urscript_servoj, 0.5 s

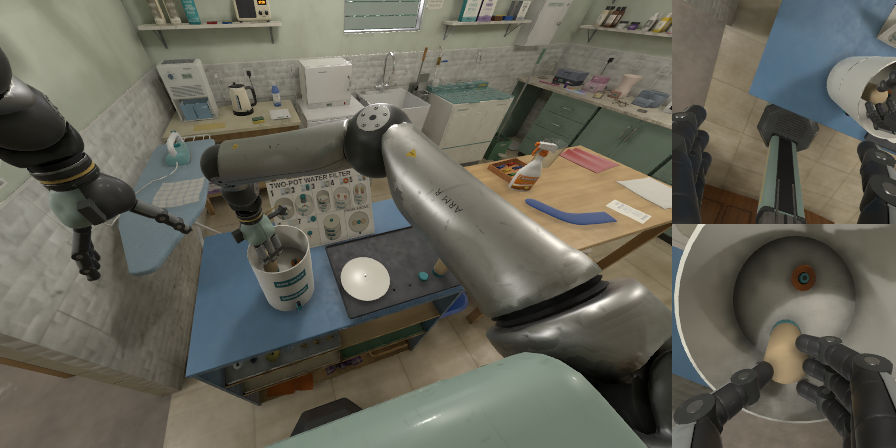R joints 103 -7 -114 67 -71 20 -47, 565 71 1092, 1 -1 -100, -84 -54 -1, 25, tips 0 -18 143, 23 19 146, 0 24 147, -23 17 146. L joints 145 40 -131 111 -75 36 -99, 484 261 1291, 0 1 -100, 35 -94 0, 126, tips 0 76 145, 23 -74 147, 0 -74 147, -23 -74 147. Torso joints 893. Base. Head -16 46. Camera 130 -20 1621, 67 -19 -72, -27 -96 0
servoj([1.7922, -0.1249, -1.9810, 1.1739, -1.2462, 0.3540, -0.8278]) # right
rq_move(205) # right
set_thumb([0.000, -0.018, 0.143]) # right
set_index([0.023, 0.019, 0.146]) # right
set_middle([0.000, 0.024, 0.147]) # right
set_ring([-0.023, 0.017, 0.146]) # right
servoj([2.5280, 0.6907, -2.2856, 1.9341, -1.3133, 0.6307, -1.7226]) # left
rq_move(0) # left
set_thumb([0.000, 0.076, 0.145]) # left
set_index([0.023, -0.074, 0.147]) # left
set_middle([0.000, -0.074, 0.147]) # left
set_ring([-0.023, -0.074, 0.147]) # left
set_torso([0.893])
set_base([0.000, 0.000, 0.0000])
set_head([-0.2761, 0.8030])

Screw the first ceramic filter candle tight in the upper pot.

servoj([1.7649, -0.1279, -1.9810, 1.1538, -1.2498, 0.3438, -0.7740]) # right
rq_move(236) # right
set_thumb([0.000, -0.015, 0.143]) # right
set_middle([0.000, 0.016, 0.146]) # right
servoj([2.5262, 0.6871, -2.2869, 1.9268, -1.3139, 0.6332, -1.7274]) # left
set_torso([0.892])
